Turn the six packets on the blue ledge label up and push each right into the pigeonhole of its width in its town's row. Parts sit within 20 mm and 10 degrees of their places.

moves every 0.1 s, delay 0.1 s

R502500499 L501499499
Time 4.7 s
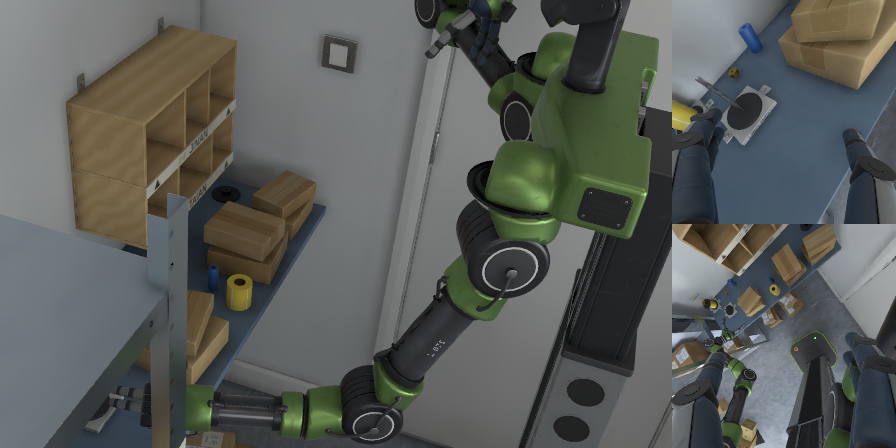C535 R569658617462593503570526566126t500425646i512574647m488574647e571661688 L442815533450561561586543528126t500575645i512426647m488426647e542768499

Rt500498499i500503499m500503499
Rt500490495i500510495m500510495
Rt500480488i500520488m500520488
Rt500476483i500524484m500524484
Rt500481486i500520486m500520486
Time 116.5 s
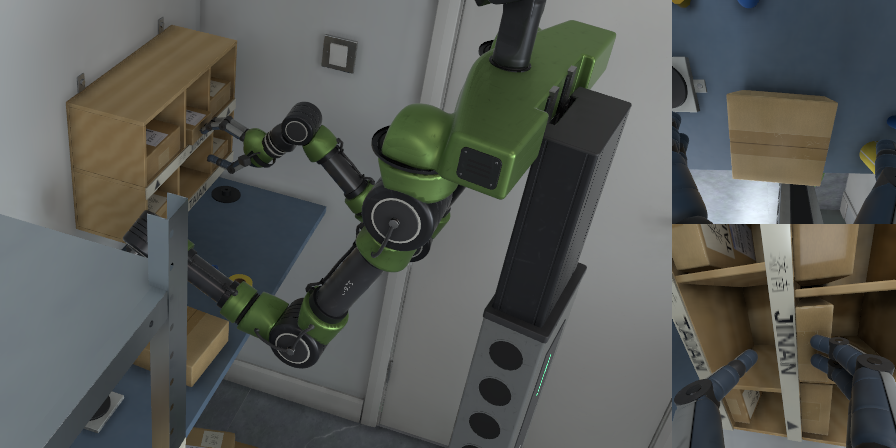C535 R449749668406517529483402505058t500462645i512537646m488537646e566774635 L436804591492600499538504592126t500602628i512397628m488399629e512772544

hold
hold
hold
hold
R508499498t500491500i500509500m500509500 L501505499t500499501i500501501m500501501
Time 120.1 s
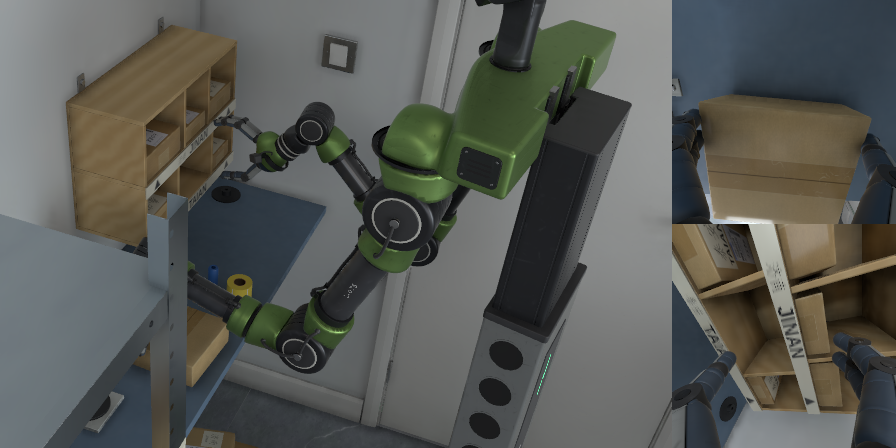C535 R460749664409522534485404524106t500437645i512561647m488561647e572776634 L436818589489599500536504593126t500588637i512412638m488412637e516774542

L510482492504496516500
L512479491505495519500
L514478489505493521500
L515477488505490522500
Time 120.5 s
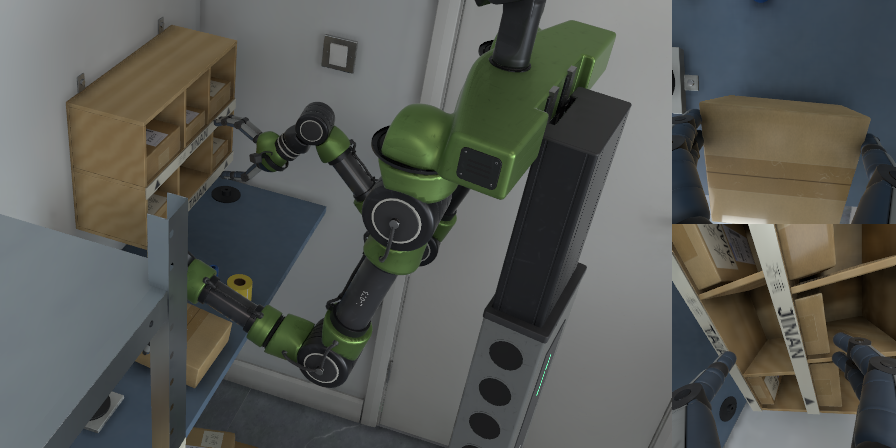C535 R460749664408522534486404524106t500437645i512561647m488561647e572776634 L439813586470595505530505595126t500588637i512412638m488412637e529778537

L517478487505488522500
L518480487504488522500
L520482487503487523500
L521484488502487523500
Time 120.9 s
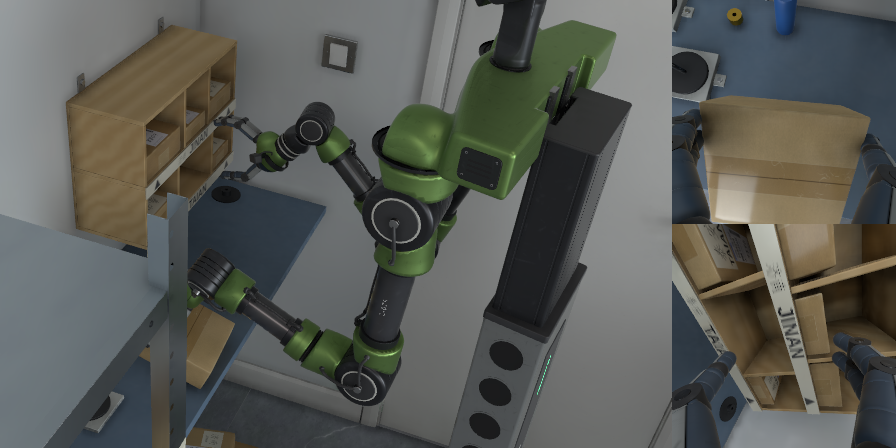C535 R460749664409522534485404524106t500437645i512561647m488561647e572776634 L444806582447585505516504599126t500588637i512412638m488412637e547780530

L522485490502487523500
L523486492501488523500
L525486494500489524500
L526487495499490524500
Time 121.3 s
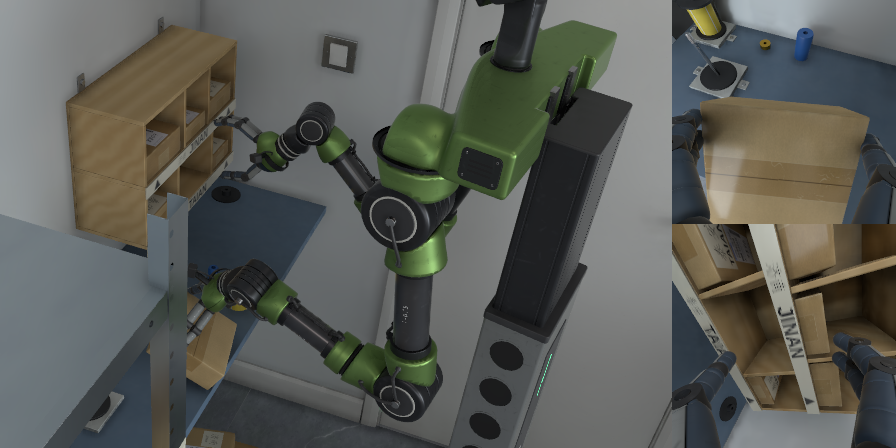C535 R460749664409522534486404524106t500437645i512561647m488561647e572776634 L450802579428569497500504600126t500588637i512412638m488412637e564778520

L526486497499492523500
L525486499499494522500t500469511i500529510m500527510
L520486500499497518500
L515488501499499514500
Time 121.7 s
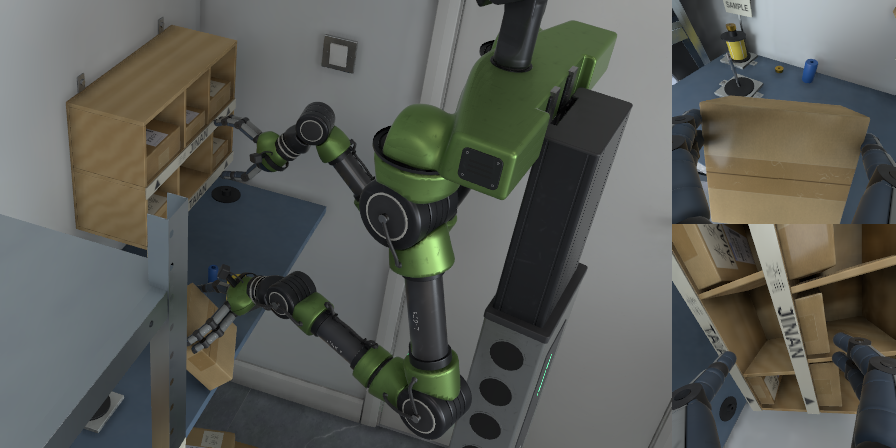C535 R460749664409522534485404524106t500437645i512561647m488561647e572776634 L458798578414550491491503600126t500588637i512412638m488412637e571774508

L509491501
hold
hold
L502497500
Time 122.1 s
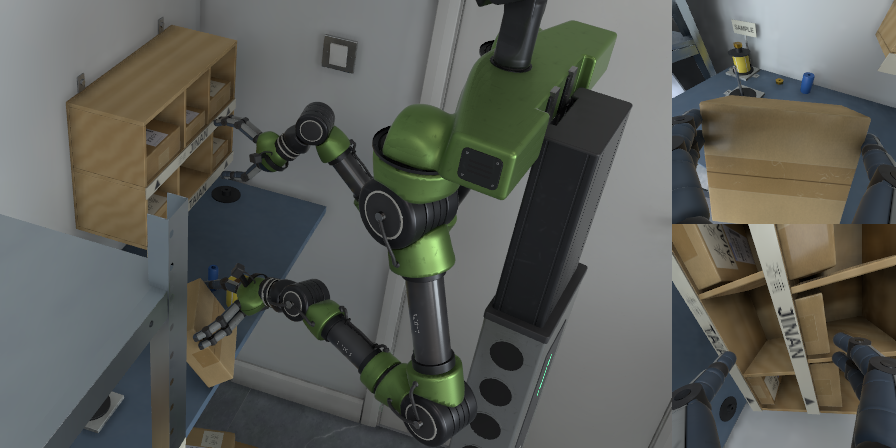C535 R460749664409522534485404524106t500437645i512561647m488561647e572776634 L459796578411544491491503600126t500588636i512412638m488412638e572773504

L502498500
hold
hold
R502500500496501500500 L502495500
R502500499493503501500 L502490500
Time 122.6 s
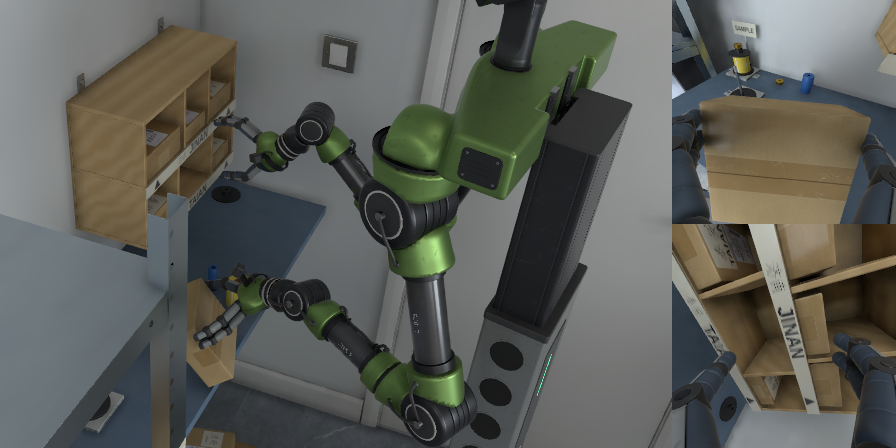C535 R460749664409523534485404525106t500437645i512561647m488561647e572776634 L459795578411544490491503600126t500588636i512412638m488412638e572773504

R503500499487506501500 L502482502499501501500
R504501498483508501500 L503476504497503502500
R504501498479509500500 L504473509494506504500
R504502497478509500500 L506474514491509506500
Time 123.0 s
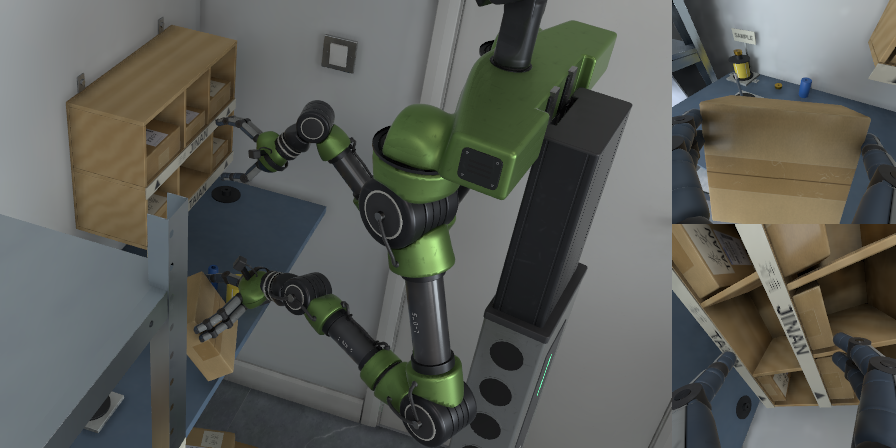C535 R460750664411527537489410542106t500437645i512561647m488561647e571775634 L460789579409542492494506600126t500588636i512412638m488412637e571773504

R504502497477510499500 L507478519488512508500
R505503498476510499500 L508482522486514510500
R505503498476510498500 L509485523485516511500
R506503498476510497500 L510487524485517511500
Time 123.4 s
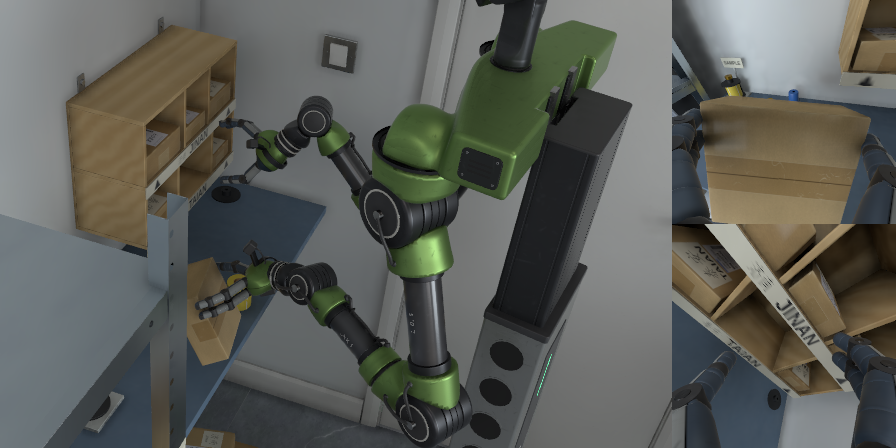C535 R462751663415538538495424565106t500437645i512561647m488561647e569775636 L462783586405531500507520598126t500588636i512413638m488412638e569773503

R506502497477509497500 L510489524485518510500
R506502497477509496500 L510491523485519510500
R507503497477509496500 L510491523485519510500
R507503497476509495500 L511492522486519510500
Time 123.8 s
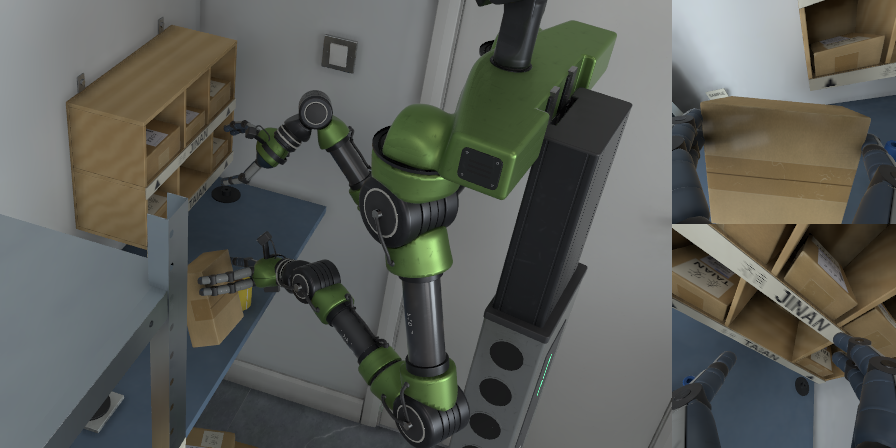C535 R463753662421550535501444583106t500437645i512561647m488561647e567774637 L465780594403521515523538590126t500589636i512413638m488413638e568773502

R507502497476509495500 L511493522486519510500
R508501497476508494500 L511494521487520510500
R509501496477508493500 L510494521487520511500
R509501496477508492500 L510495520487520511500
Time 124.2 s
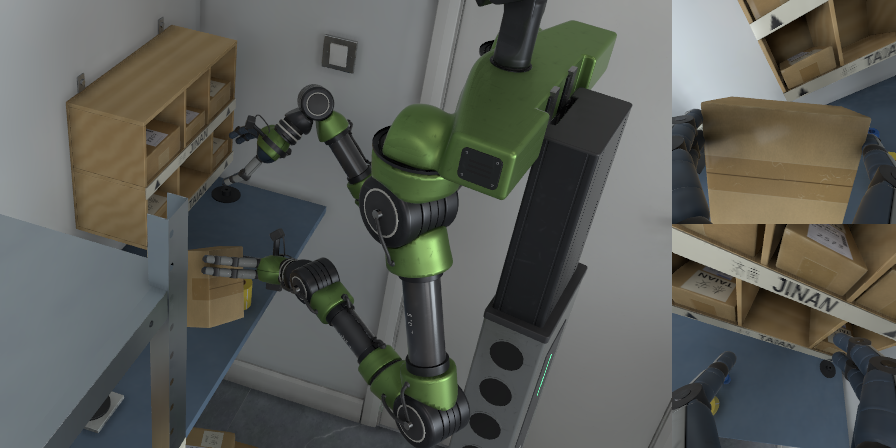C535 R465754661427563527507468595106t500437645i512561647m488561647e565773640 L468778601407514534536554576126t500589636i512413638m488413638e569773503

R510500496477508491500 L510496520487521511500
R510500495477507491500 L510497520488521510500
R511499495477507491500 L510497519488521510500
R512498495478506490500 L510497518488521511500
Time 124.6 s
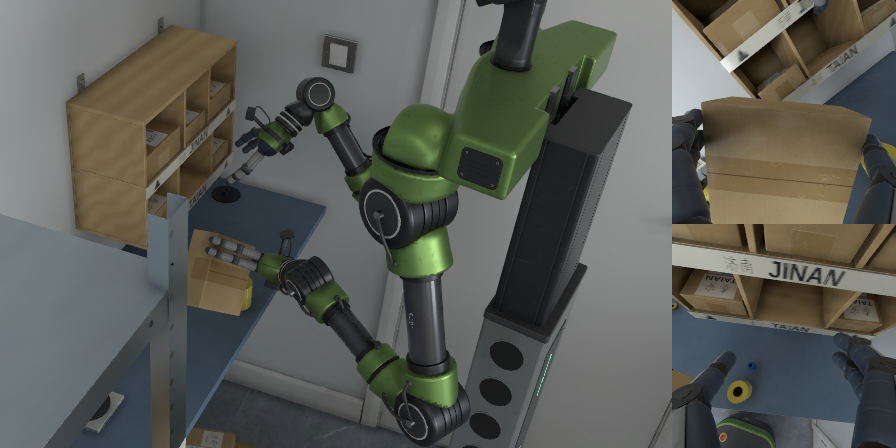C535 R469754659436575514514493599106t500437645i512561647m488561647e563771643 L472777608416509553544568559126t500589636i512413639m488413638e569774506

R513497495478506489500 L509498518489521511500
R514496495478505488500 L509498517489522511500
R516495495478505487500 L508499517490522511500
R517494496478505487500 L509500516490522511500
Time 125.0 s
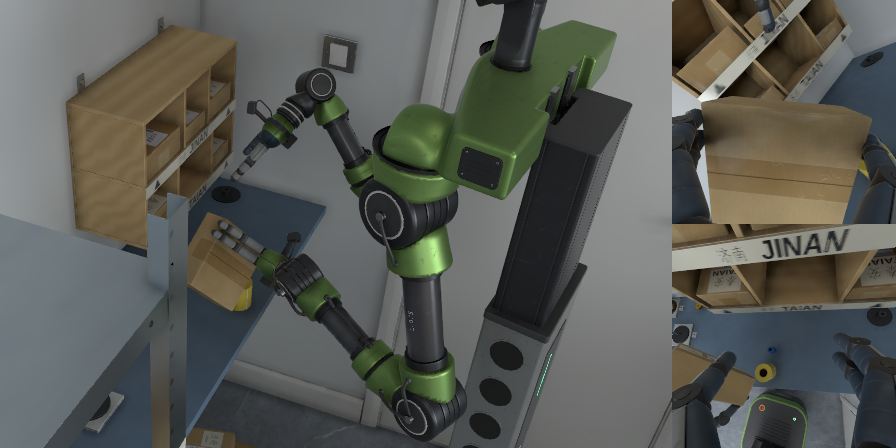C535 R473754657446584498521516597106t500437645i512561647m488561647e561770647 L475777614430507571547579539126t500589636i512413639m488413638e568775510

R518494496479504487500 L508500516490521511500i500528510m500524510
R518493496481504487500 L508500515490521511500
R515493497484503488500 L507500515491522512500
R512494497488502491500 L507500514491522512500
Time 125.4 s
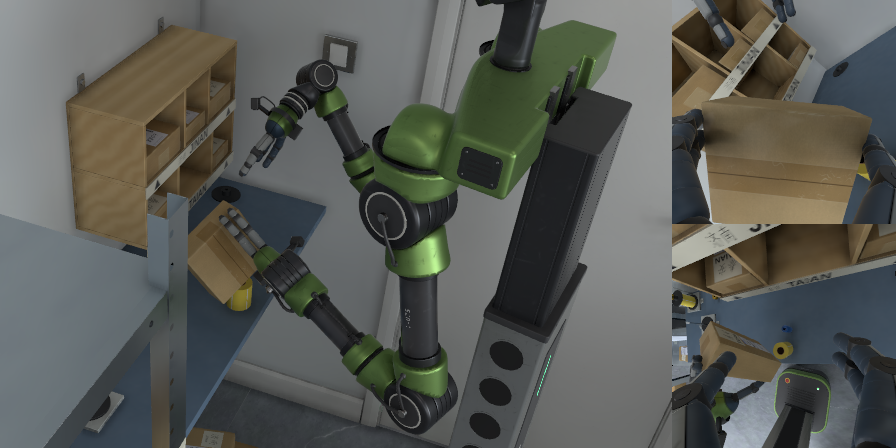C535 R478752655458589480529534590106t500437645i512561647m488561647e560768650 L478778620448508585544588519126t500589636i512413639m488413638e564777515

R508496498492501494500 L506500514492522512500
L506500513492522512500
R503499499499500499500 L506501512492521513500
L506501512492521513500
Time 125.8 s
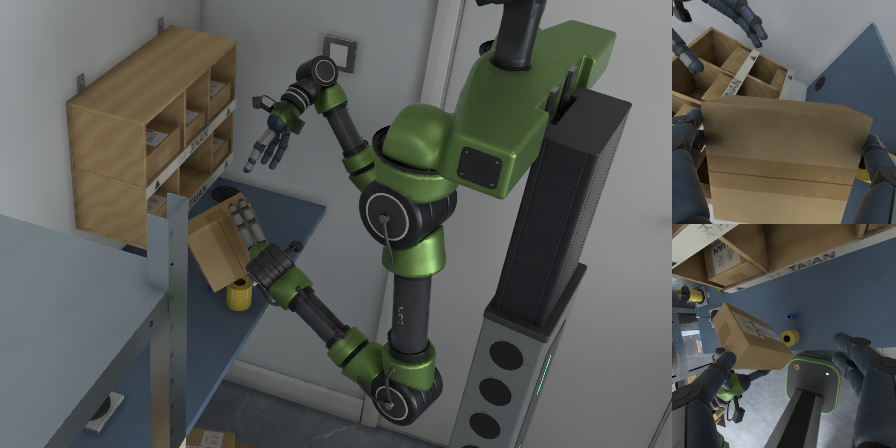C535 R480751655462589474531538587106t500437645i512561647m488561647e560768651 L480779625469510595534594501126t500589636i512413639m488413638e558779521

L505500512493521513500
L504500511493521513500
L503500510493521514500
L503500510493521514500
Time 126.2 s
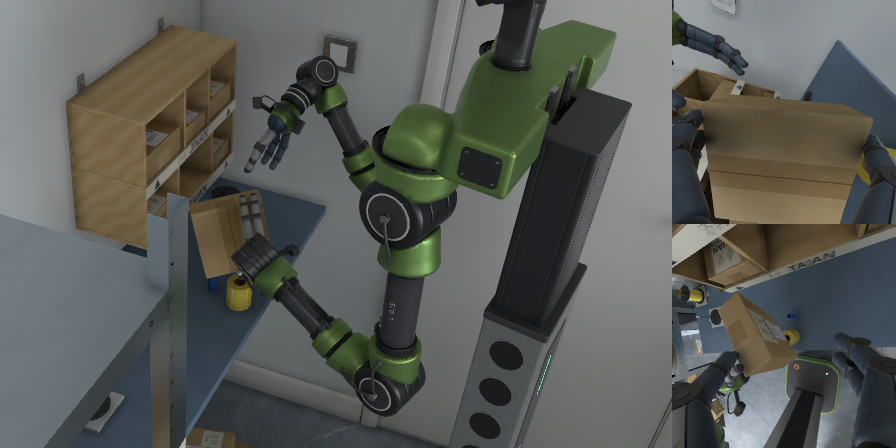C535 R480751655462589475531538587106t500437645i512561647m488561647e560768651 L482780629491514599519597487126t500589636i512413639m488413638e550780527

L503499509494521514500
L502499509494521514500
L502499508494521515500
L501499508494521515500m500523509
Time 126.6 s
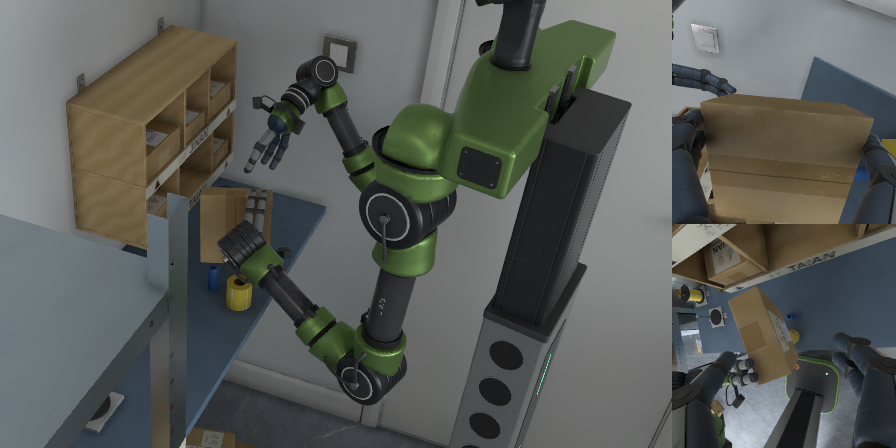C535 R480751655462589475531538587106t500437645i512561647m488561647e560768651 L483780632511521597500598479126t500589636i512413639m488413638e542780533

L501498507495521516500
L500498507495520516500
L499497506496519515500
L499497505496517514500
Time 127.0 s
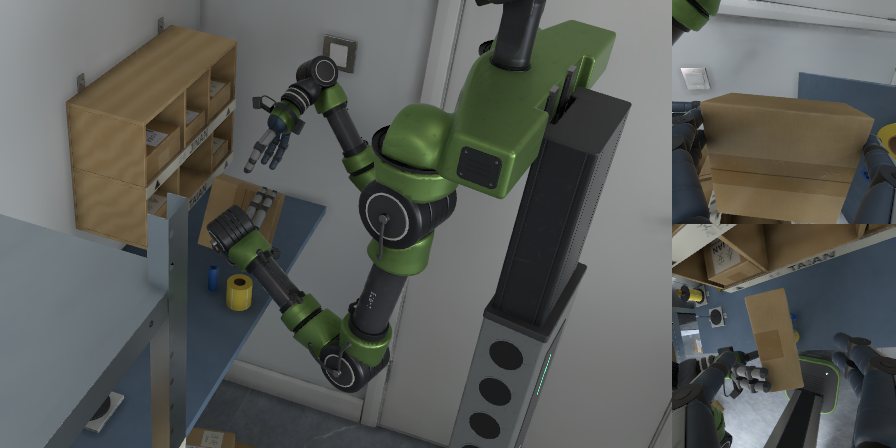C535 R480751655462589475531538587106t500437645i512561647m488561647e560768651 L483780634529530591478594476126t500589636i512413639m488413639e535779539

L499497504498513512500
L500498502498510509500t500467512m500521508
hold
hold
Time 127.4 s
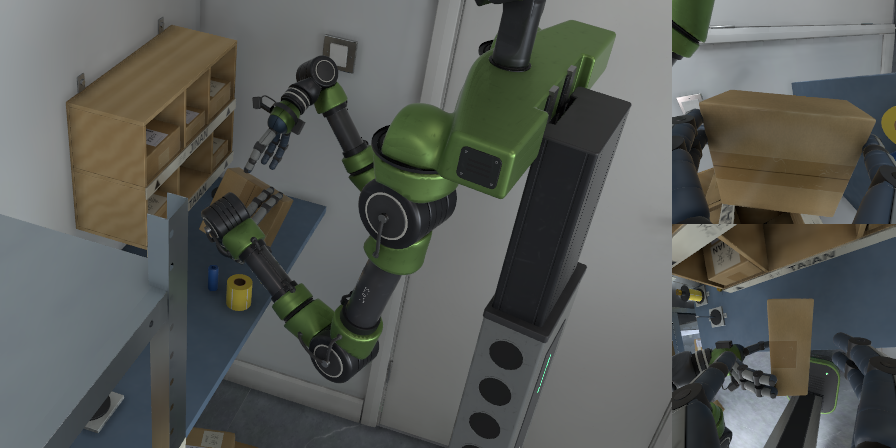C535 R480751655462589475531538587106t500437645i512561647m488561647e560768651 L483780636537536585465591477126t500589636i512413639m488414639e531778542

L500498499501501502500
hold
hold
hold
R501502501498502499500t500509500i500492500m500492500
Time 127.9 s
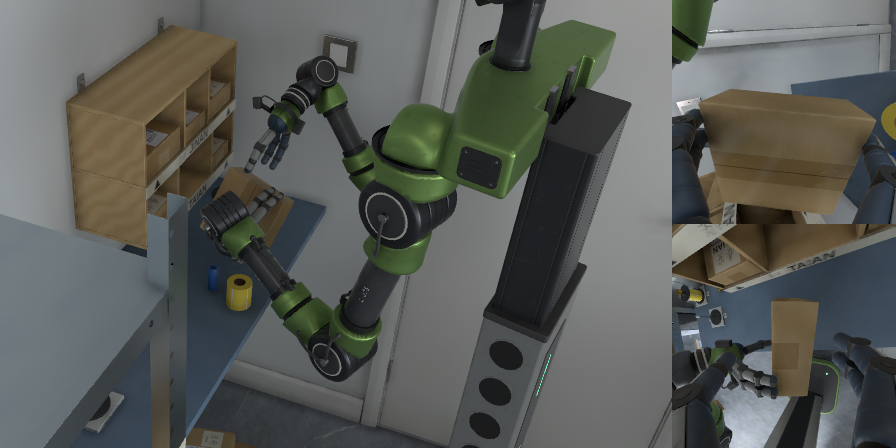C535 R480751655462589475531538587106t500437645i512561647m488561647e560768651 L483780636538536585464590477126t500589636i512413639m488414639e531778543

R500507501497504499500t500512500i500488500m500488500
R498517500495506498500t500512500i500488500m500488500
R494527498495507498500t500512500i500488500m500488500
R490536493496506498500t500512500i500488500m500488500
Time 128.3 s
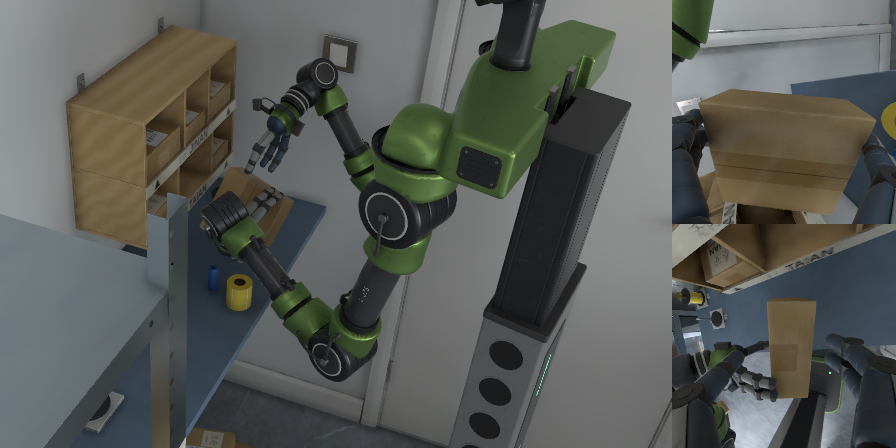C535 R480755655462589473535541584083t500449645i512550647m488550647e563769650 L483780636538536585464590477126t500589636i512413639m488414639e531778543

R487540489t500512500i500488500m500488500 L501498499501500501500
R487537488t500512500i500488500m500488500 Lt500466513m500520508
R489529490500501500500t500512500i500488500m500488500
R493518493t500502500i500499500m500499500
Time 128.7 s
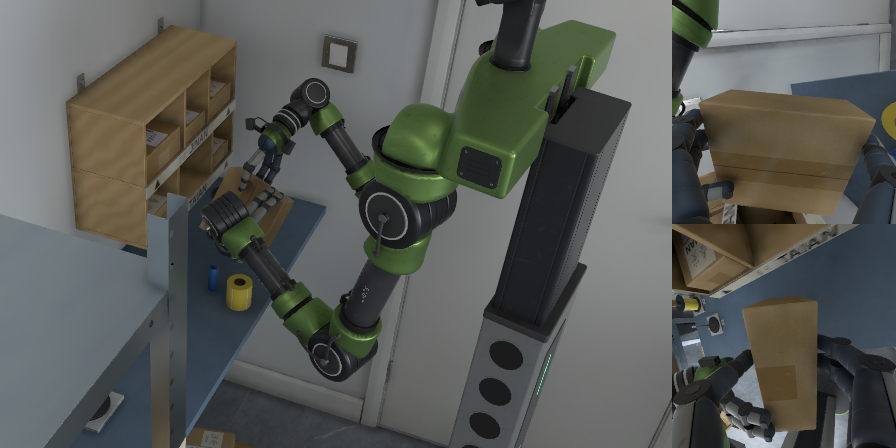C535 R475767652463588472539543581057t500463646i512537647m488537647e566772646 L483780636537536585464590477126t500589636i512413639m488414639e531778542

R497510496t500513497i500491498m500491498
R499505497t500525493i500482496m500481496 Lm500518507
Rt500530490i500476494m500476494
Rt500528491
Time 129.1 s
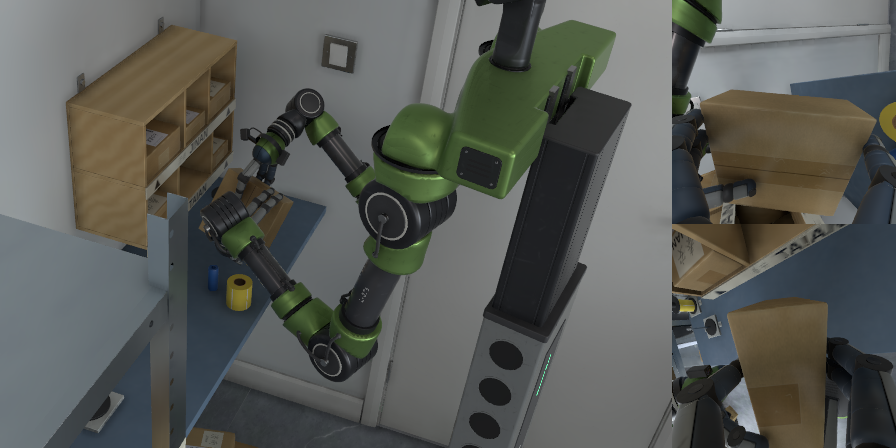C535 R474770652462588472540543581054t500465645i512536646m488537646e567772645 L483781635537537585464590477126t500590636i512414639m488414639e531778543

Rt500530490i500473494m500473494
Ri500473493m500473493
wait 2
L502497500501501501500t500483508i500514506m500508504
L501497499t500499500i500500501m500500501
Lt500501499i500498499m500498499
L500497497t500502499i500497497m500497497
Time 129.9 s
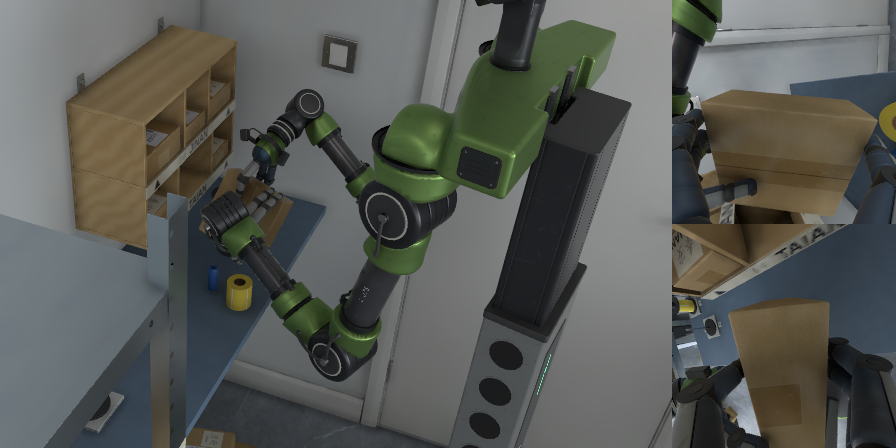C535 R474770651462588472540543581053t500466645i512536646m488537646e567772645 L483780635537537585464590476126t500592634i512413639m488414639e531778543

R501498499501499501500 L498495490t500503499i500496496m500495496
R502498498503499502500 L495493481501500501500t500508495i500488493m500489493
R503497498507497504500 L490491468501500502500t500509494i500486492m500487492
R504496498511496505500 L486491458502500503500
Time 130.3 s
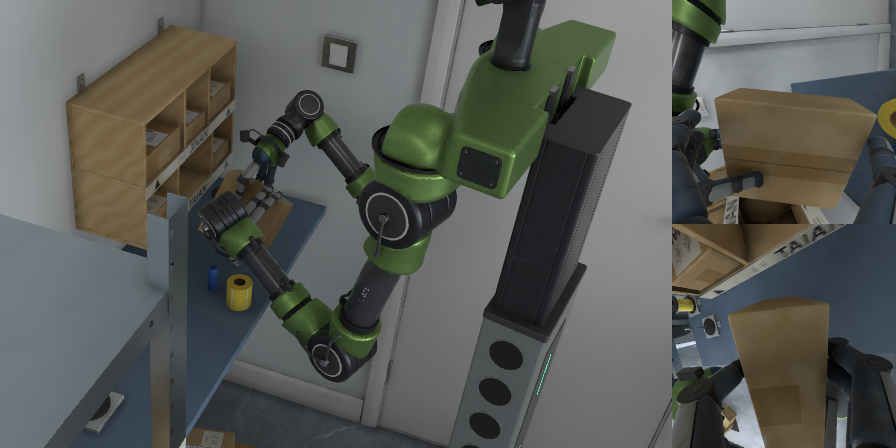C535 R474771651462589473539541582053t500466645i512536646m488537646e568773644 L481779632537536585463590478126t500599630i512405633m488406634e531778541

R505496498515494507500 L484493452503501504500t500503498m500494496
R505497498519493508500 L485496452503501504500i500499499
R506498498521492509500 L487498460503501504500
R507498498522491509500 L491499470
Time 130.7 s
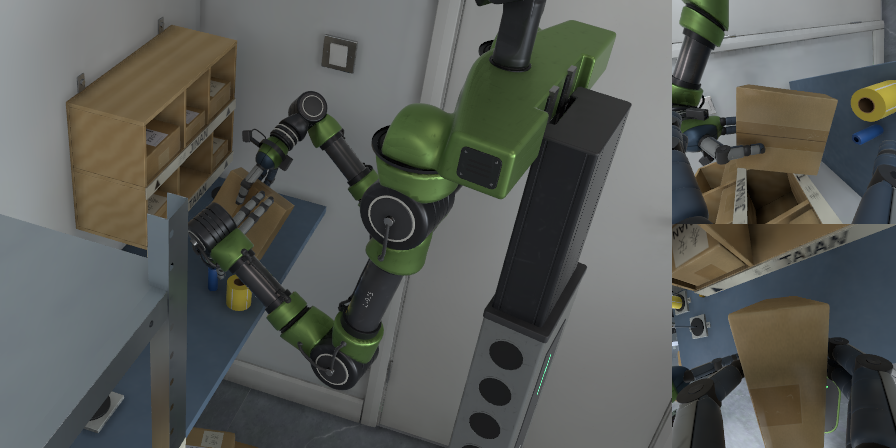C535 R475771651457589487531528591053t500466645i512536646m488536646e569774642 L475776617536535586460589481126t500604627i512398629m488398628e532779537

R508498499522491509500 L495500482
R508498499522491509500 L498500491500500501500
R508498500522491509500
R508499499522491509500
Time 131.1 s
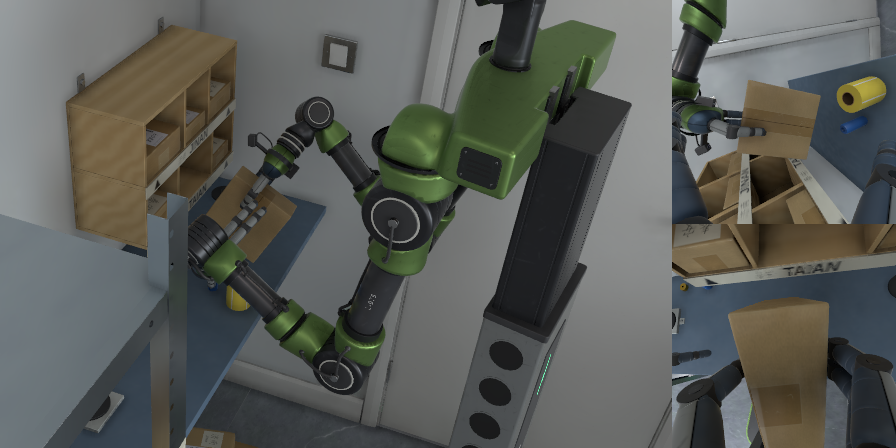C535 R476771651448586505519506598053t500466645i512536646m488536646e573776638 L473777611536535587458589482126t500603627i512398629m488397628e532779536

R509499500523491508500
R508500499523491508500
R508500500523491508500
R508500500523491508500
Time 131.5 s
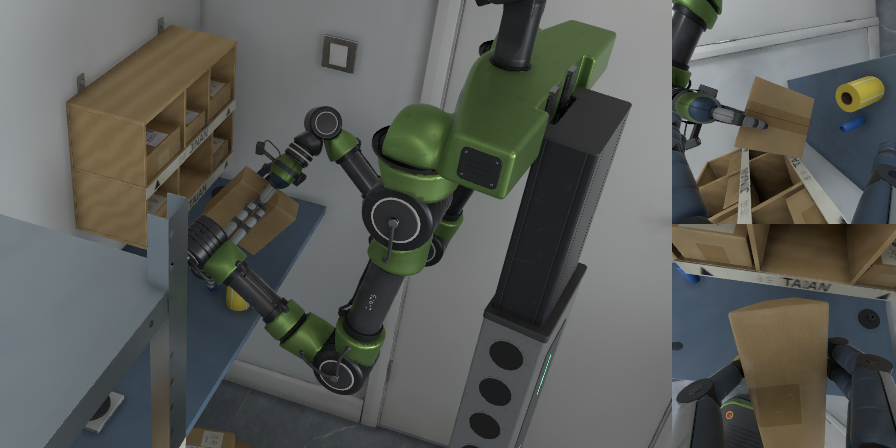C535 R478771652440577520510482598053t500466645i512536646m488536646e579778634 L473777611536535587458589482126t500603627i512398629m488397628e532779536

R508500500523492508500
R507500500523491508500
R507501500523491508500
R506501500523491507500
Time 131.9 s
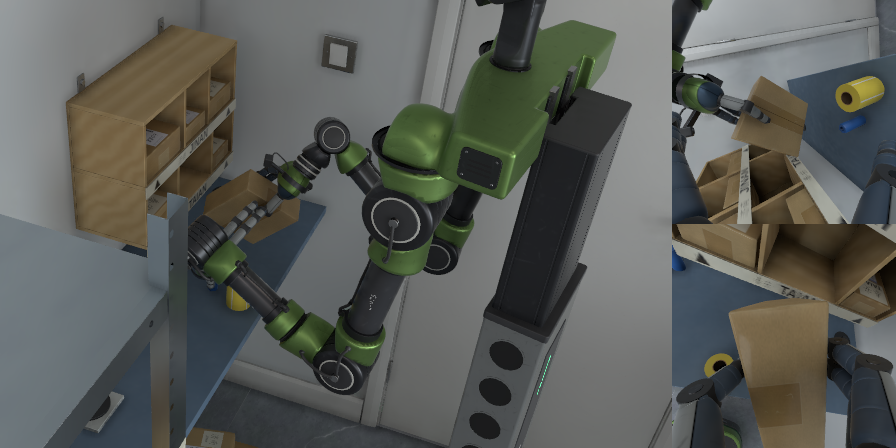C535 R480772652431565533503458591053t500466645i512536646m488536646e587779630 L473777611536535587458589482126t500603627i512398629m488397628e532779536

R506501500523491507500
R505501500523491507500
R505501501523491507500
R504501500524491507500
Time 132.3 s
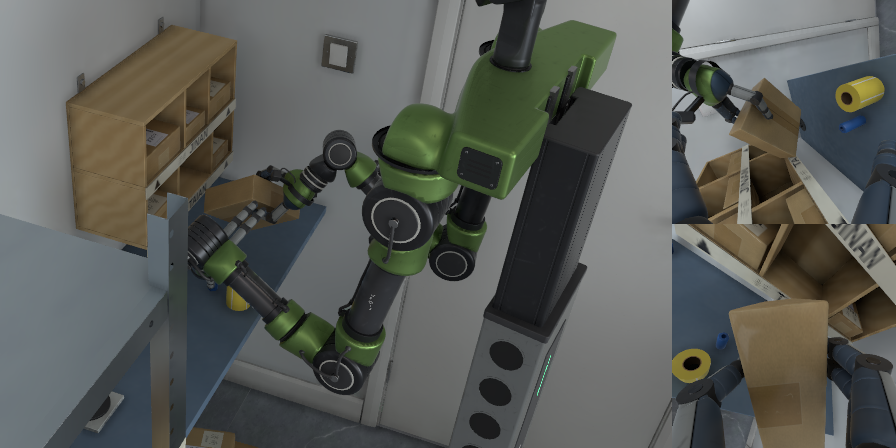C535 R481772653424550540498436577053t500466645i512536646m488536646e596780628 L473777611536535587458589482126t500603627i512398629m488397628e532779536

R503501500524491507500
R502501500524490507500
R501502500523490507500
R500502500523490507500
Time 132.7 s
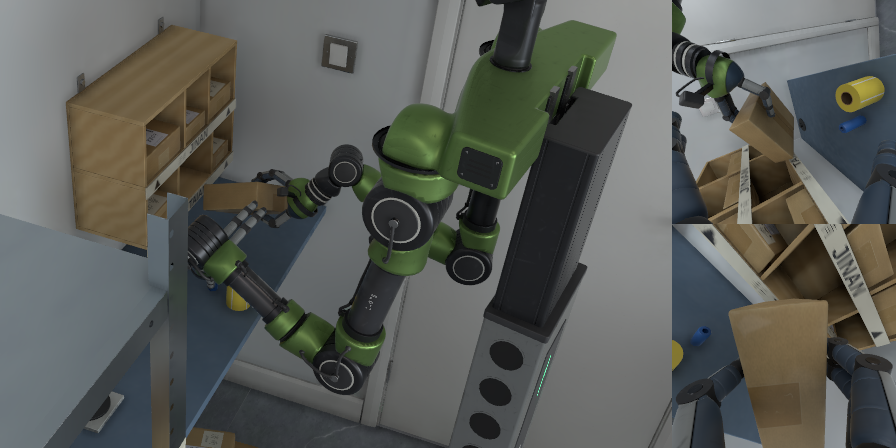C535 R481773653416534543496418557053t500465645i512536646m488536646e604780626 L473777611536535587458589482126t500603627i512398629m488397628e532779536

R499502500523490507500
R498501500524490506500
R497501500524490506500
R496501499523490506500
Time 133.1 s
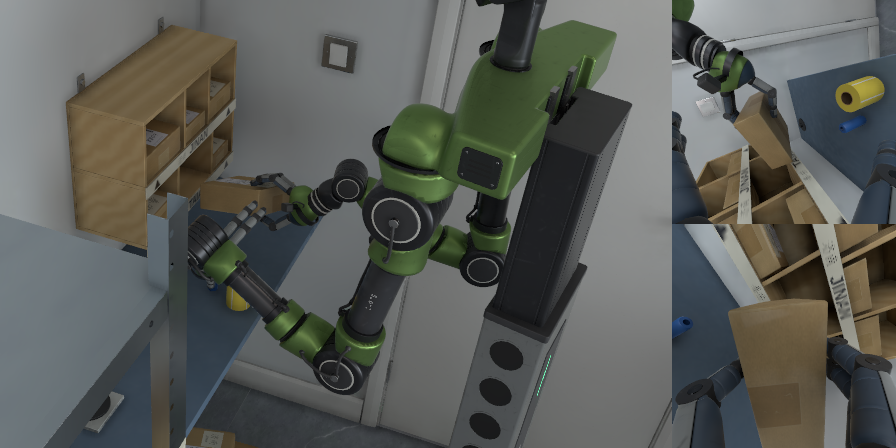C535 R480774653410518539496406533053t500465644i512535646m488536646e610779625 L473777611536535587458589482126t500603627i512398629m488397628e532779536

R495501499522490506500
R495501499520491505500
R496501499516493505500
R497500499512495504500
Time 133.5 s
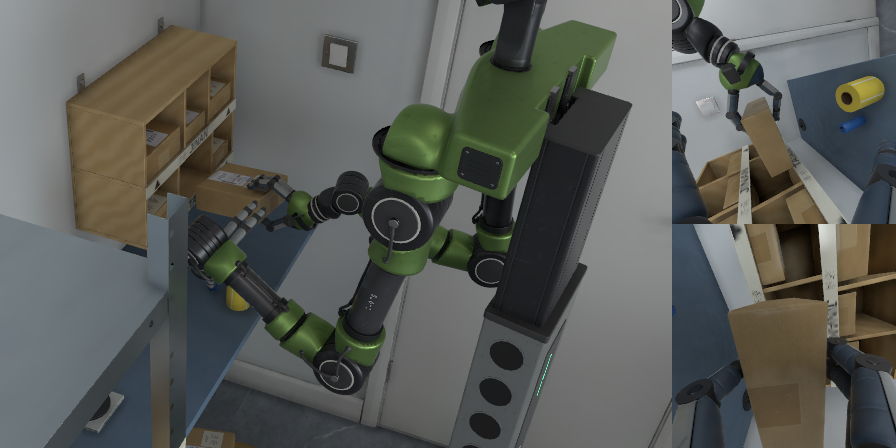C535 R478774653405504532499400510053t500465644i512535646m488535646e613779625 L473777611536535587458589482126t500603627i512398629m488397628e532779536

hold
R500498500504499501500
hold
hold
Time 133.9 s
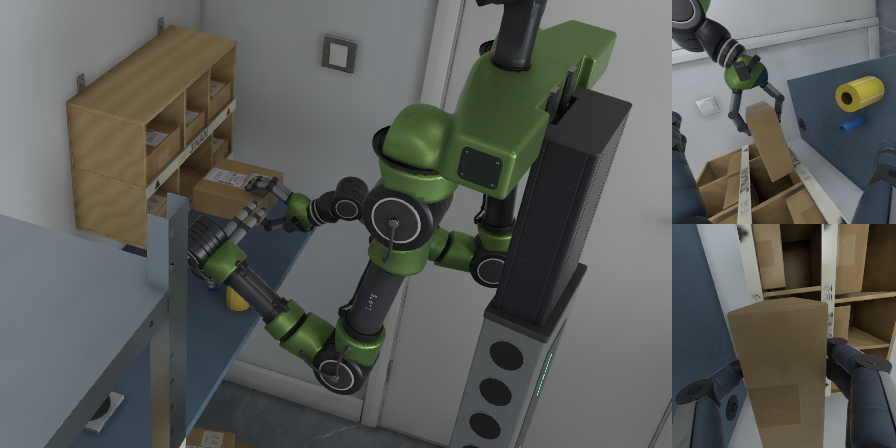C535 R477774653404500529500400502053t500465644i512535646m488535646e614779625 L473777611536535587458589482126t500603627i512398629m488397628e532779536

hold
hold
hold
R501497499
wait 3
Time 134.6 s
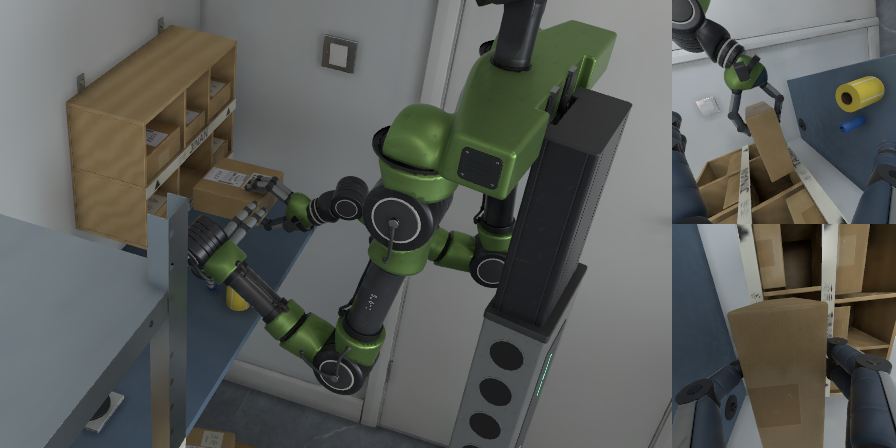C535 R477774653404500529500400502053t500465644i512535646m488535646e613779625 L473777611536535587458589482126t500603627i512398629m488397628e532779536

R498498501501499502500
R494497503501499503500
R485497506502499503500
R476497509502500503500
R465498511
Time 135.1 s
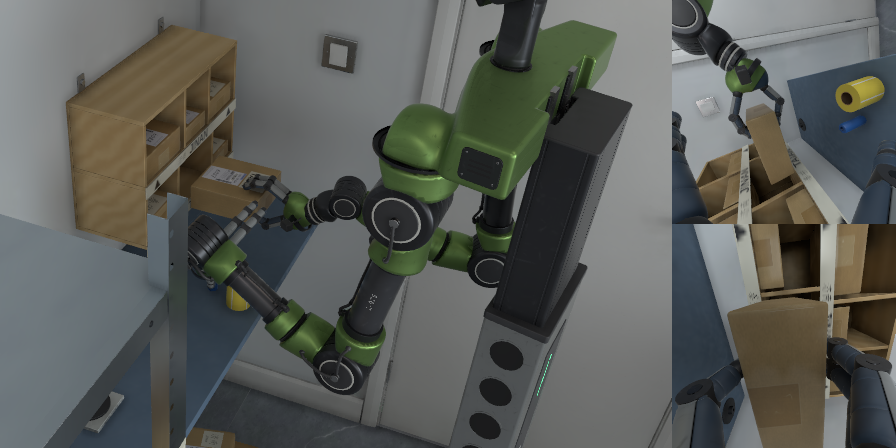C535 R474774654404498528502400501053t500465644i512535646m488535646e610779625 L473777611536535587458589482126t500603627i512398629m488397628e532779536

R456499512
R451499513
R450500514
R455501512
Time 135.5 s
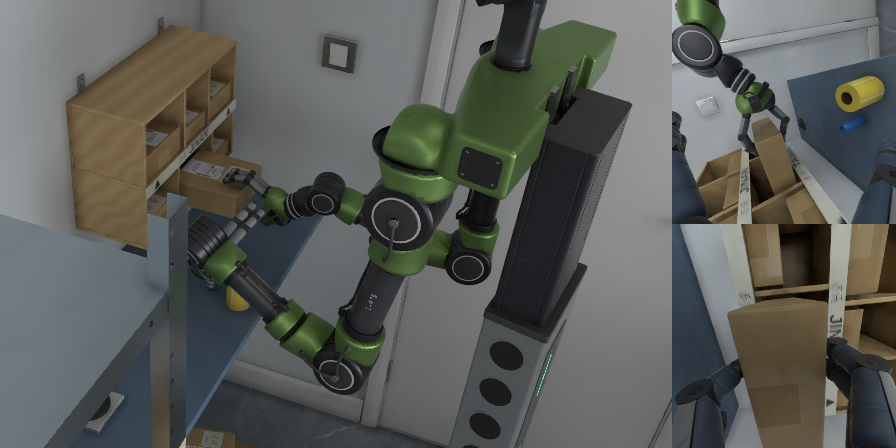C535 R460774659404497528503400500053t500465644i512535646m488535646e594780628 L473777611536535587458589482126t500603627i512398629m488397628e532779536

R463503510
R475504507
R485504504
hold
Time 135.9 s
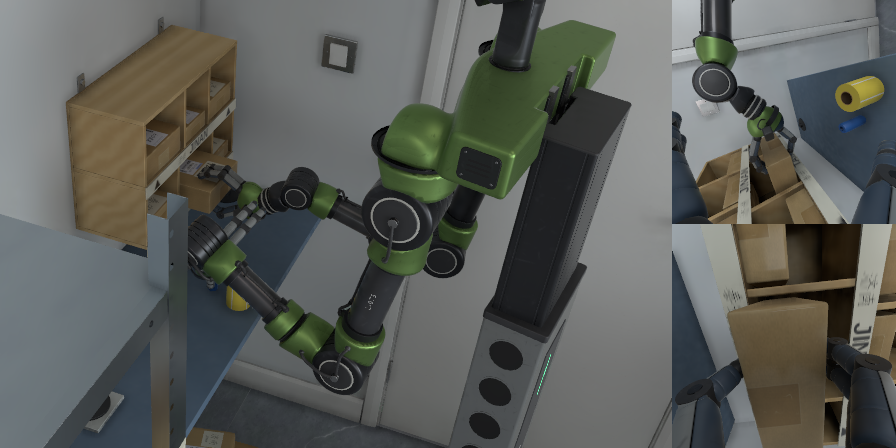C535 R448776663404497528503400500053t500465644i512535646m488535646e585779630 L473777611536535587458589482126t500603627i512398629m488397628e533779536

hold
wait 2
Rt500516497i500487498m500487498
R502498500t500499500i500499500m500499500
R504498499t500499500i500501500m500501500
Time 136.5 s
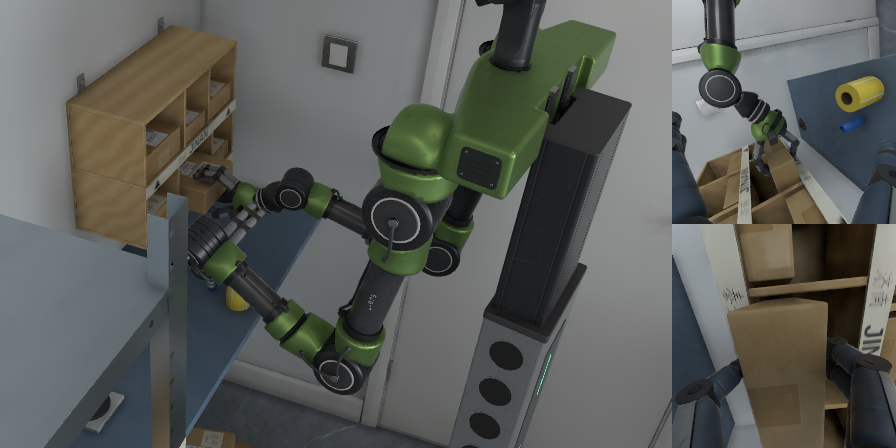C535 R447776663404497528503400500054t500464645i512535646m488535646e584779630 L473777611536535587458589482126t500603627i512398629m488397628e532779536

R507499499500500500500t500498500i500503500m500503500
R517499497499500498500t500499500i500505500m500505500
R529499496499500495500t500494500i500508500m500508500
R543498494498500492500t500490500i500509500m500509500
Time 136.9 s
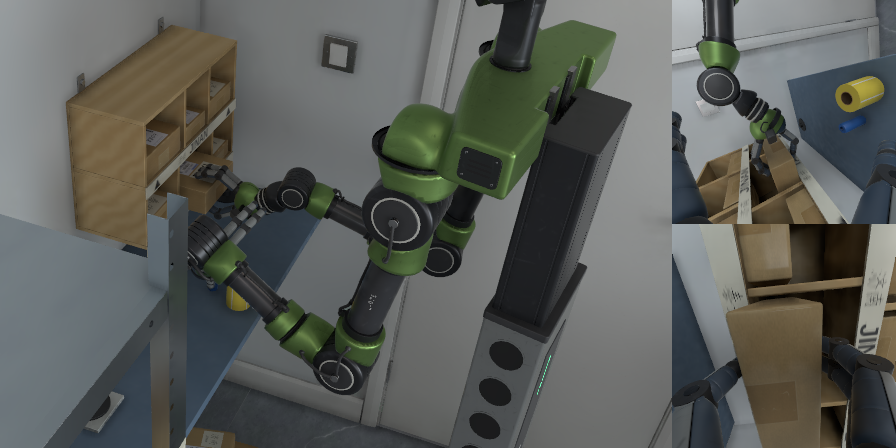C535 R450776662404498528502400501062t500460645i512539646m488539646e587779629 L473777611536535587458589482126t500603627i512398629m488397628e532779536

R551499493498501491500t500492500
R550504494498501491500
R542510497498501491500t500500501
R526516502498500492500
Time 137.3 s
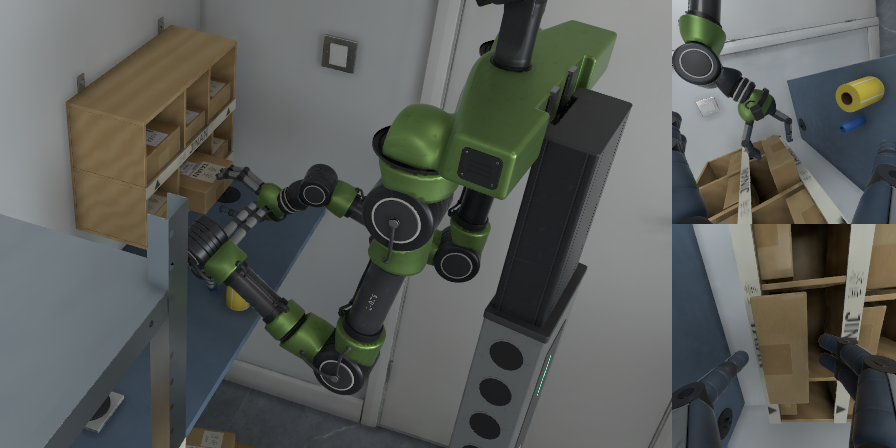C535 R465777660405508529493400503077t500452645i512546646m488546646e599780627 L473777611536535587458589482126t500603627i512398629m488397628e532779536

R509519506498500493500
R489517510499500495500
R473512512
R461506513500501498500
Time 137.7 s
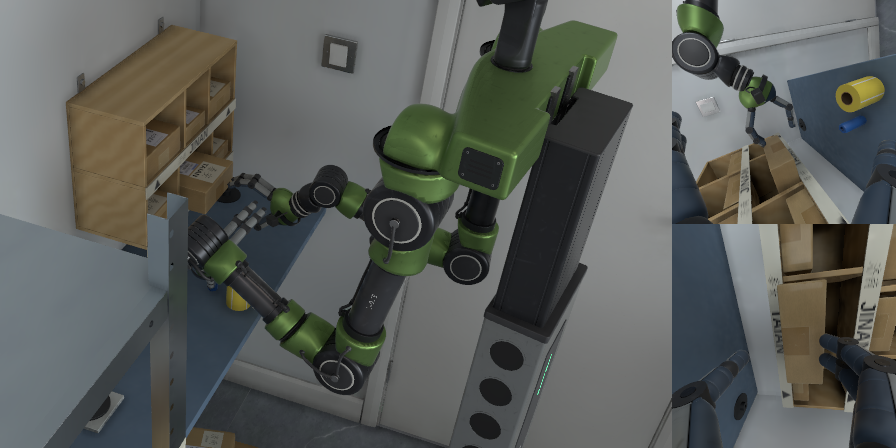C535 R467782662405515528485401505077t500452646i512546646m488546646e596780628 L473777611536535587458589482126t500603627i512398629m488397628e532779536

R456502513
R458500512
R464499511
R474499508
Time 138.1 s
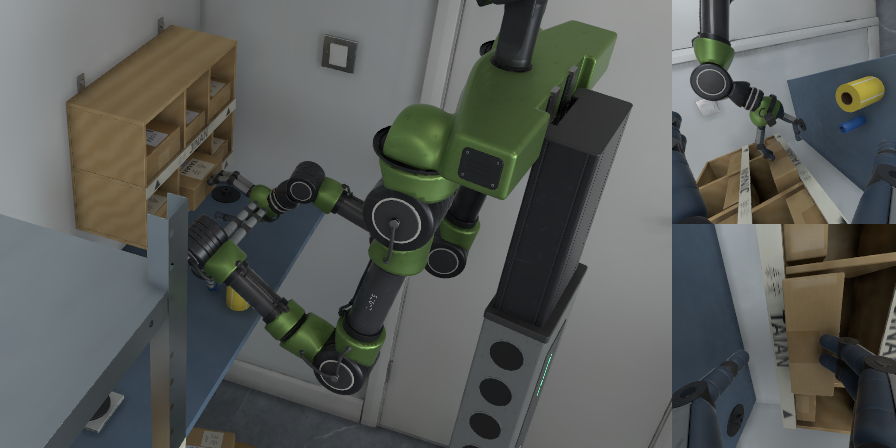C535 R453784666406516529484401505077t500452646i512546646m488546646e583778631 L473777611536535587458589482126t500603627i512398629m488397628e532779536

R484498505
R492499502
Ri500501501
Rm500501501
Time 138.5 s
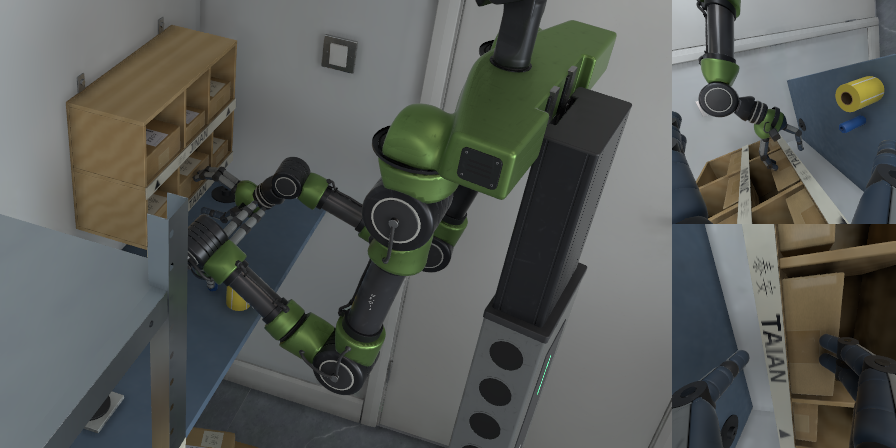C535 R448784668406516529484401505077t500452646i512546646m488546646e579778632 L473777611536535587458589482126t500603627i512398629m488397628e532779536

hold
Ri500502500
hold
R504499498t500491500i500512500m500510500
R512498496t500484500i500521499m500520499
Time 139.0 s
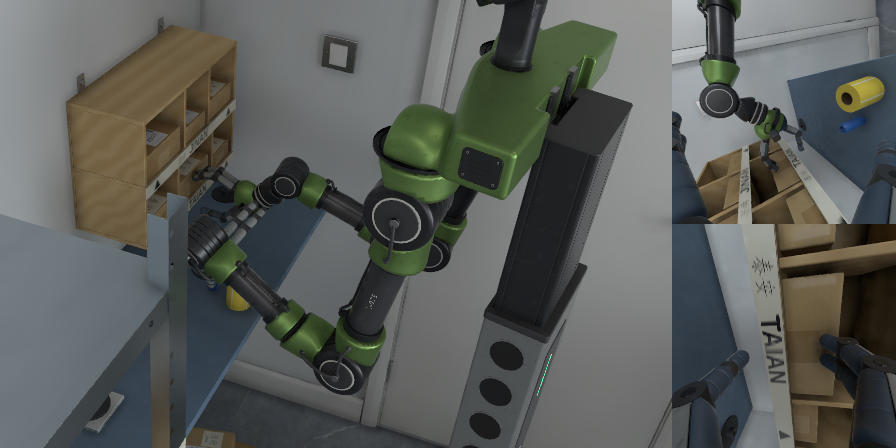C535 R448784668406516529484401505078t500452646i512547647m488547647e579778632 L473777611536535587458589482126t500603627i512398629m488397628e532779536

R526496493i500522498m500522498
R542495489i500508499m500509499
R553493486i500499500m500500499
R559492484m500496501
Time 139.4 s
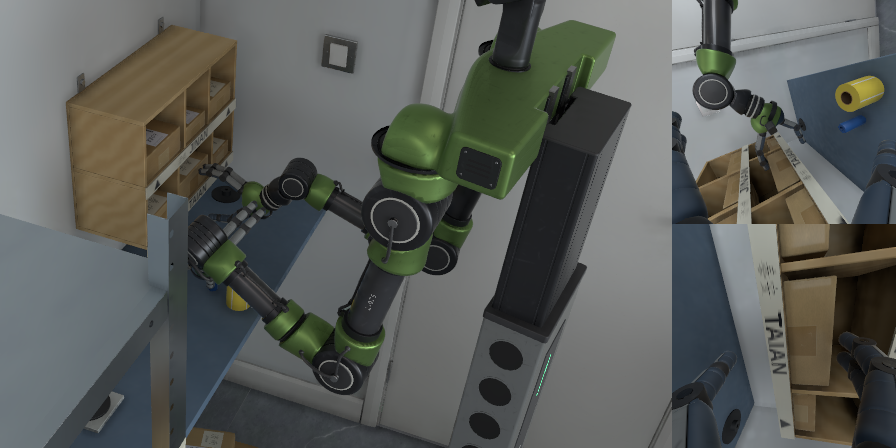C535 R456783666406517529484401505112t500437646i512567646m488566646e589779629 L473777611536535587458589482126t500603627i512398629m488397628e532779536

R554492485500500500500
R544494488
R530496491i500499500
hold
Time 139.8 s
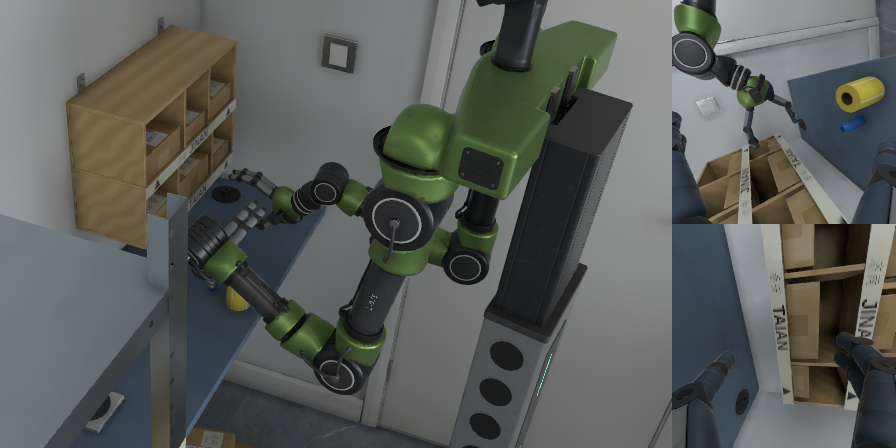C535 R473781661406517529484401505110t500437646i512564646m488563647e603780626 L473777611536535587458589482126t500603627i512398629m488397628e532779536

hold
R503499499
hold
hold
